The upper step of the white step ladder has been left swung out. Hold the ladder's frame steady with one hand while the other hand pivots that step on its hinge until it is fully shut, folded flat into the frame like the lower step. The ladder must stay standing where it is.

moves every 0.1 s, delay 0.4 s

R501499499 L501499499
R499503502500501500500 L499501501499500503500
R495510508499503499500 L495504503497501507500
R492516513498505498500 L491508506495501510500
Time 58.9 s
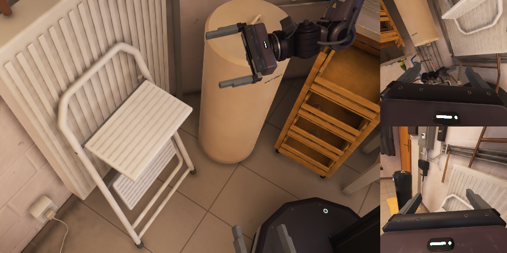C559 R519657388403507476475470592110e606592442 L545698306481509598410459486110e630676226

R489520516498507498500 L489510507493502513500
R487523518497508498500 L488510508493502515500
R487525520497508497500 L487510508493502516500
R487526521497508497500 L487511508492501516500
R486527521497509497500 L487511507492501516500
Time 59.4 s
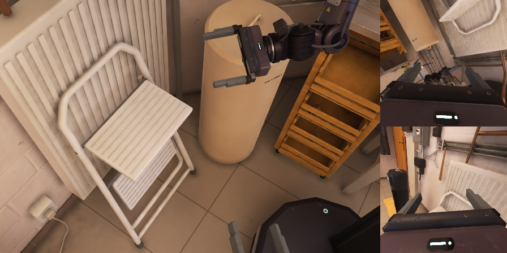C559 R517662391402509480478472593110e604596442 L543701308481512597414451489110e628676226

R486527521497509497500 L487511507492502516500
R486526521497509497500 L486511508492502516500
R486527522497509496500 L486511508492502515500
R487527522497509496500 L487511508493501515500
R487526521497509497500 L487510508493501516500
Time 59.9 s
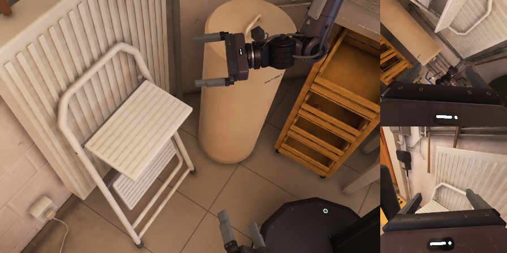C559 R508678404401513496494479598110e597607443 L535707313480520596435424502110e620675228

R487527520497509497500 L487510508492502516500
R487527521497509497500 L486510507492502516500
R487527521497509497500 L486511507492501515500
R487526521497508497500 L486510508492501515500
R487526521497508496500 L487510508492502516500
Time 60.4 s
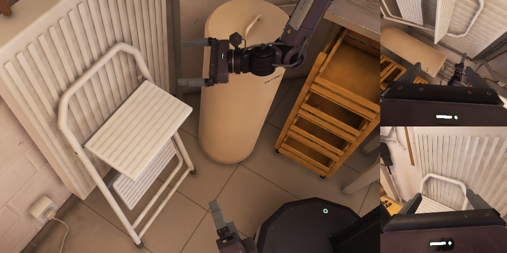C559 R500692415402519510507485599110e591616441 L527713318476526594458410514110e613675230

R487527521497509496500 L487510508493502516500
R487527520497509497500 L486511507493502516500
R488526520497509497500 L486510507492501516500
R488525520497508497500e488513490 L486509508492501515500
R489524519497508497500 L487510508493502515500
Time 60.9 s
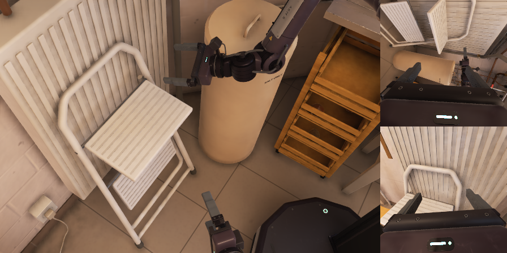C559 R491709429407526526524491597110e586625438 L518720323470531590491405530110e606674233

R489522517497507497500 L487510508493502515500
R492520515498506497500 L488508506493501514500
R493516513498506498500 L490507505494501512500
R494513511498505498500 L492505505495501510500
R495511509499504498500 L493504504496500508500
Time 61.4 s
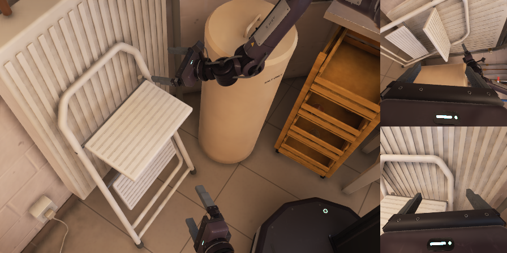C559 R485723440413532537538495593110e580634432 L511726328464533587518411541110e600672238

R497507505499503499500 L496503502497500505500
L499500500499500502500
R501499499
hold
hold
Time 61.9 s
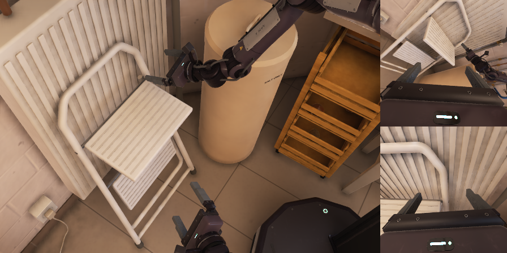C559 R480733447419537545547496588110e577640428 L504730331458534584538422550110e595671243

hold
hold
R501497499 L502499499
hold
L502498499
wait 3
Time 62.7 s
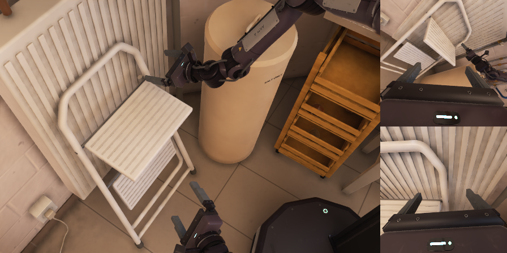C559 R480733447419537545548497588110e577641427 L504730331458534584538423550110e595671244

Re504504499
Re508508500 L501499500
Re510509500
R502498499e510510499
Re510510498
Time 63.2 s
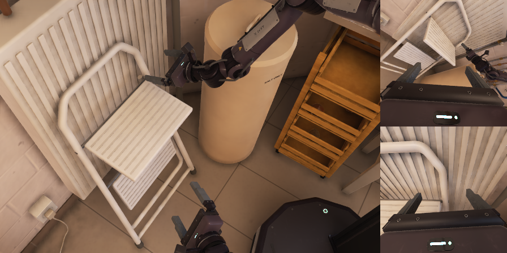C559 R480733447419537545548497588110e577641427 L504730331458534584538423550110e595671243

Re509510498
Re509511498
Re510512497
Re510512496
Re510512495
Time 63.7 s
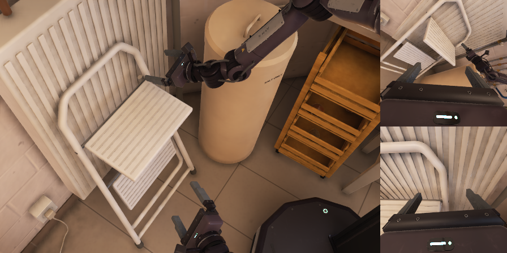C559 R480733447419537545548497588110e582645428 L504730331458534584538423550110e595671243

hold
hold
hold
R501498499500500500500e501504498
hold
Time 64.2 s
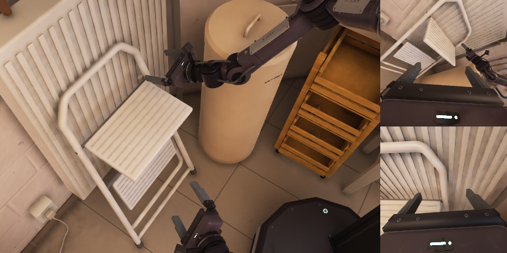C559 R480733447419537545548497588110e588650427 L504730331458534584538423550110e595671243

hold
Re499502501 Le498502498
hold
Re500503503 Le499505498
Re500503503 Le500507498
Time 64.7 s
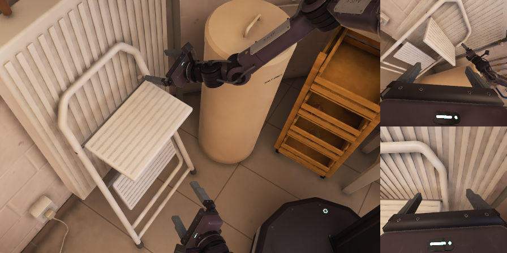C559 R480733447419537545548497588110e589651426 L504730331458534584538423550110e595671243

Re500503504 Le500508497
Re500503504 L501498499e500508497
Re501504504 Le500509497
Re501504505 Le500510497
Re501504506 Le500512496
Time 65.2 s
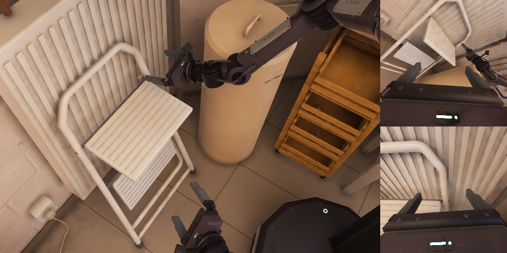C559 R480733447419537545548497588110e590652428 L504730331458534584538423550110e596674242

Re501503506 Le500512496
Re501504506 Le500513496
R500497500e501504506 Le500514496
Re501504506 Le500515496
Re500504506 Le500515496
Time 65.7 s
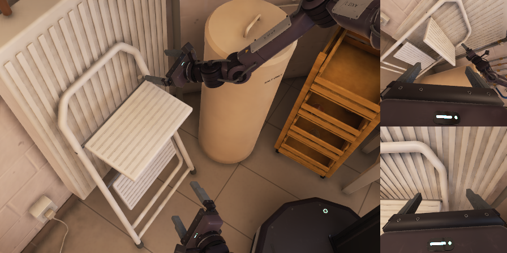C559 R480733447419538545548497588110e591653431 L504730331458534584538423550110e597680239

Re500504506 Le499516496
Re500503506 L501498500e499516496
Re500503506 Le499517496
Re500503506 Le498517496
Re500503505 Le498517496
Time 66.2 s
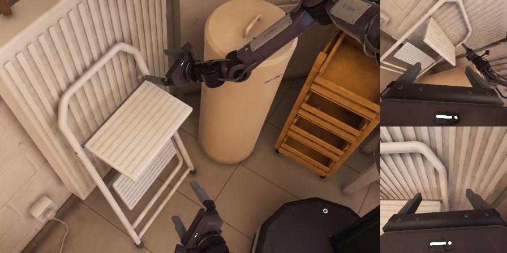C559 R480733447419537545548497588110e591654435 L504730331458534584538423550110e598688236

Re500503505 Le497517497
Re500503504 Le497517497
Re500502504 Le497517498
Re499501503 L501499499e497517498
Re499501502 Le496517498
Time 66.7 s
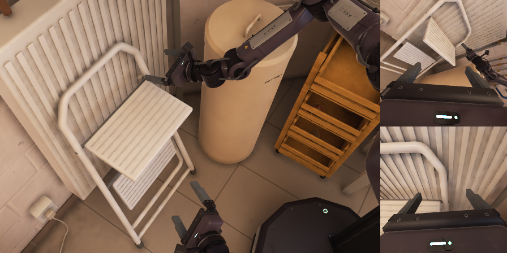C559 R480732447419537545548497588110e592655439 L504730331458534584538423550110e598697233

Re499501502 Le495517498
Re499501501 Le495517498
Re500501501 Le495517498
Re500501500 Le494516499
Re500501499 Le494516499
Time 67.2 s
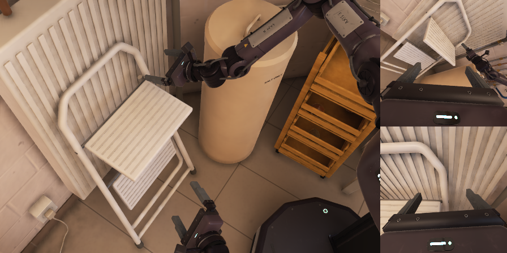C559 R480732447419537545548497588110e592655441 L504730331458534584538423550110e597707231

Re500502499 Le494516499
Re501503499 Le494516499
Re502504498 Le493515500
R501499499e502505498 Le493515500
Re503505498 Le493514500
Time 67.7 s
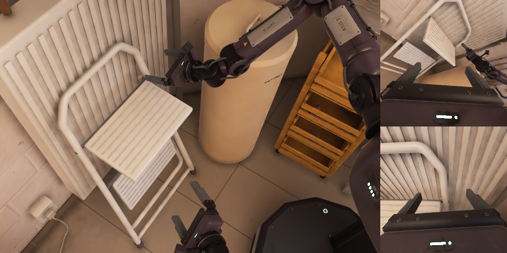C559 R480732447419537545547497588110e591653441 L504730331458534584538423550110e595717229

Re504506498 Le493514500
Re504507498 Le492514500
Re505508498 Le492514500
Re505509498 Le492514501
Re505509498 Le492513501
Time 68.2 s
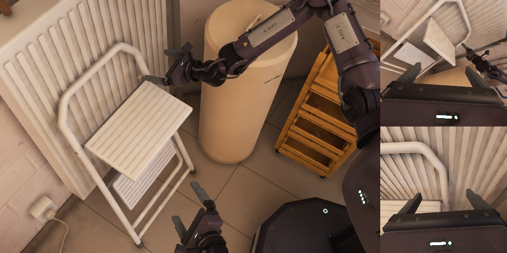C559 R480733447419537545547497588110e592654440 L505730331458534584538423550110e592725229

Re505510498 Le492513501
Re505511498 Le491513501
Re506512498 Le491513501
Re506513498 L501500500e491512501
Re506513498 Le491512501
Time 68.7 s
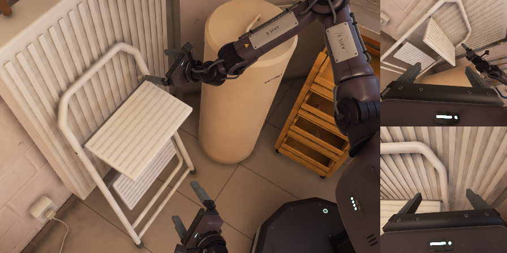C559 R480733447419537545547497588110e595657438 L504730331458534584538423550110e588733228

R501499500e506513498 Le491512501
Re505513498 Le491510501
Re504512499 Le493508501
Re503511499 Le494508502
Re503510499 Le494507502
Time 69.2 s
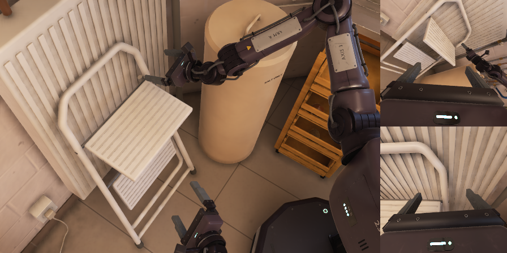C559 R480733447419537545547497588110e599662437 L504730331458534584538423550110e584740229

Re502510499 Le494506501
Re502509500 Le495505501
R502500499e501509500 Le496505502
Re501508500 Le496505501
hold
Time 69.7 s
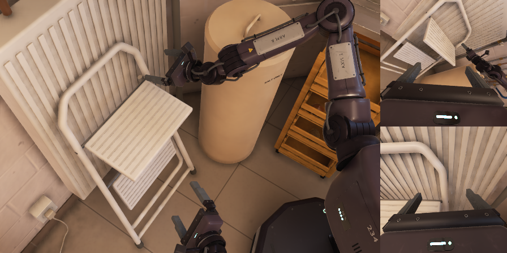C559 R480732447419537545548497588110e602668436 L504730331458534584538423550110e580745229

Re500506500 L501500499e497503501
Le497504501
hold
hold
hold
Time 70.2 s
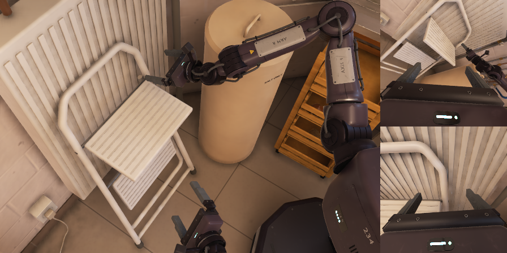C559 R480733447419537545548497588110e604671435 L504730331458534584538423550110e578748229

hold
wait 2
Re499504500 Le498501501
hold
Re500505500 Le497502501
L501498499
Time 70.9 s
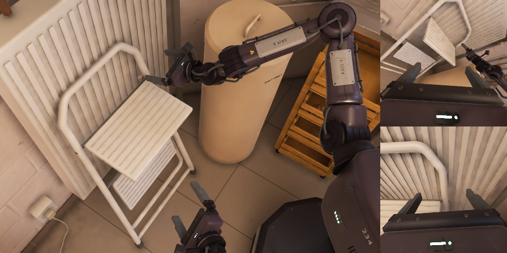C559 R480733447419537545548497588110e604672435 L505730331458534584538423550110e577749230

R501498500e500507500 Le496503502
Re501508500 Le495504502
R501498499e501509500 L501499500e495504502
Re501509499 Le495504502
Re501510499 Le494504502
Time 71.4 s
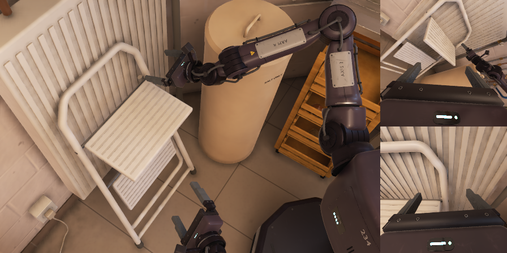C559 R480733447419538545548497588110e605674434 L505730331458534584538423550110e576750230

Re501511499 Le494505502
Re501512499 Le494505502
Re501513499 Le493505502
Re501514499 Le493505502
Re501514498 L500498499e493506502
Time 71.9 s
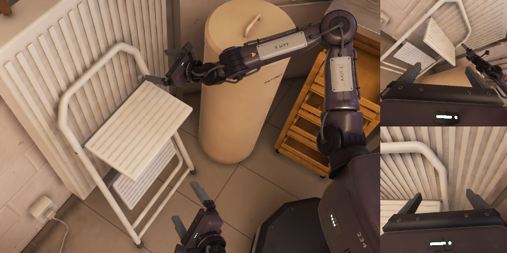C559 R480733447419537545548497588110e606678434 L505730331458534584538423550110e574752230

Re501515498 Le493506503
Re501516498 Le493506503
Re501516498 Le493506503
Re501516497 Le493506503
Re500516497 Le493506503
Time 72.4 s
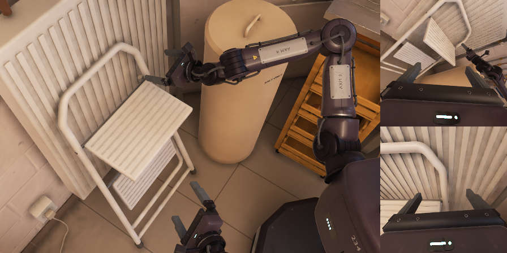C559 R480733447419537545548497588110e608684433 L504730331458534584538423550110e570755231

Re500516497 Le493505503
Re500516497 Le494505503
Re499516497 Le494505503
Re499516497 Le494505504
Re499516496 Le495505504
